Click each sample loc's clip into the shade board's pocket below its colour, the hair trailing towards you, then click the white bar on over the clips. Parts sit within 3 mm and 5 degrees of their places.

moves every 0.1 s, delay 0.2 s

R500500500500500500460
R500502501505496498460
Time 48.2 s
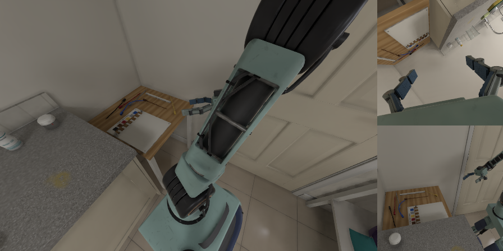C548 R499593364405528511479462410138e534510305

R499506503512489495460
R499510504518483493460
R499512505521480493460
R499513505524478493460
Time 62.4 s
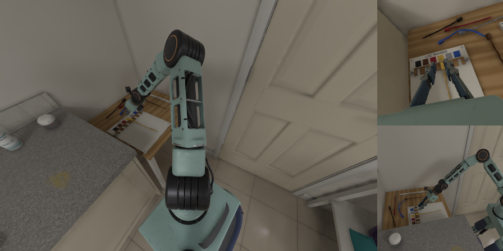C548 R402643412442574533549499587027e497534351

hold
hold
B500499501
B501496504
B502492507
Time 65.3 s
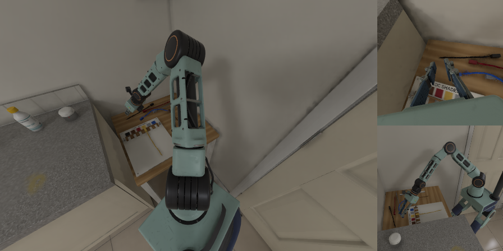C548 R402644412442574533549500587027e497534352

B506479520
R501500500 B505482516
B504486513
B503489510
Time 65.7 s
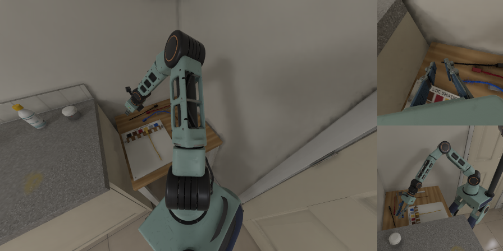C548 R402644412442574533549500587027e498534352

B502493507
B501496504
hold
hold
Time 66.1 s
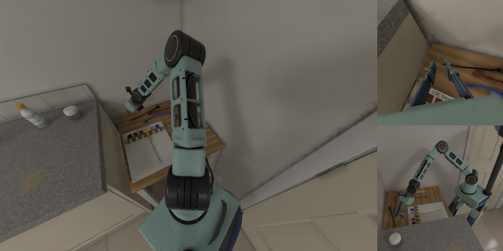C548 R402644412442574533549500587027e498534351

R501501500500498500509
R507503499500490499500
R514503499499480499500e563549526
R520501501499472500500
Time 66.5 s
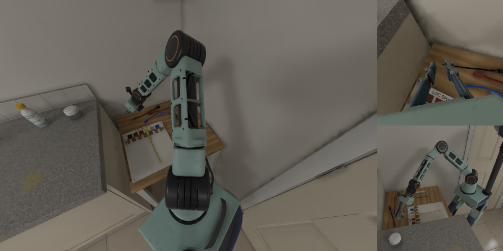C548 R403644412441575531546499589031e504538354

R522500501500468501500
R523502501500467501500
R522503500500466501500
R521504499500466500500
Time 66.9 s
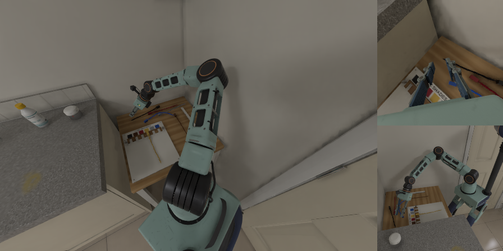C548 R411645412435576505508499600036e527567363

R521505499500466500500
R519505498500466499500
R519506499500467499500
R513508503500470499500
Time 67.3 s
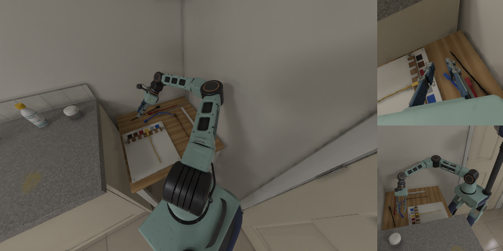C548 R421647412440576474459499591036e520582367

R508512507501474499500
R501515509501483499500
R495515511500492499500
R494511509
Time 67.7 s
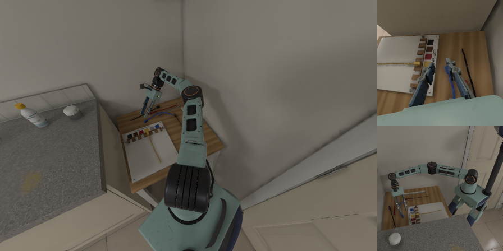C548 R426651413456576453426499568036e497590369

hold
R499501501
R499500501501500499500
hold
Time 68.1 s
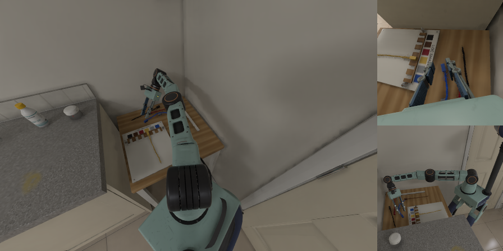C548 R425654416458576451424500565036e484593368

hold
R500502500
R498513500502500498500
R497523499504500496500
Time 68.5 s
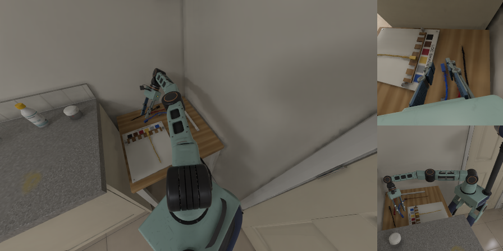C548 R425654416459577451424500565036e484593368

R497525499505500496500
R498520500504500497500
R499511500
R499504500501500499500
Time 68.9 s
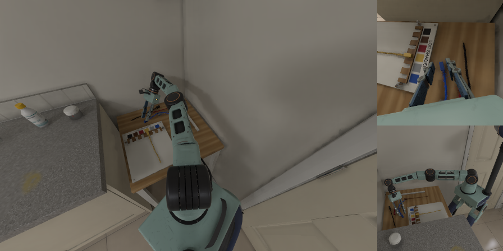C548 R424663416463581455423500564036e488594369

hold
hold
hold
hold
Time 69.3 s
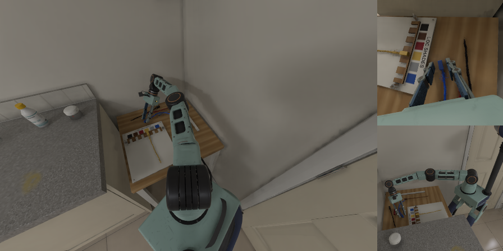C548 R423665416464582456423500564036e488594369

R500500500500500500464
hold
hold
hold
hold
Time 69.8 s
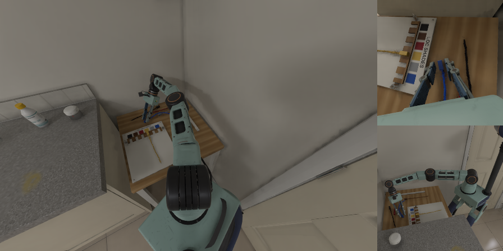C548 R423665416464582456423500564017e488594369

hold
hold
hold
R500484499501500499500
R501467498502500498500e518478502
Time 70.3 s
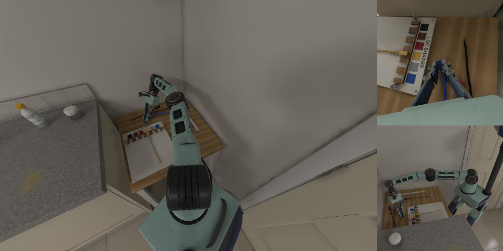C548 R423665416464582456423500564013e488594369

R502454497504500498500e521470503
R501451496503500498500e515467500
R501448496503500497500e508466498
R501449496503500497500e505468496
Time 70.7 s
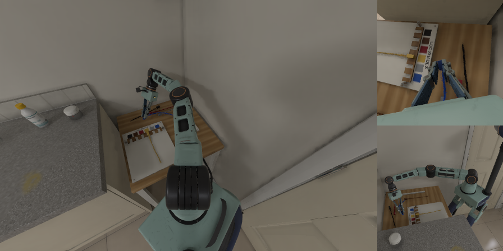C548 R424650415466585460424500565014e496582369

R503450495503503497500e511468495
R506451492503508497500
R512456487503516496500
R516464483502524496500
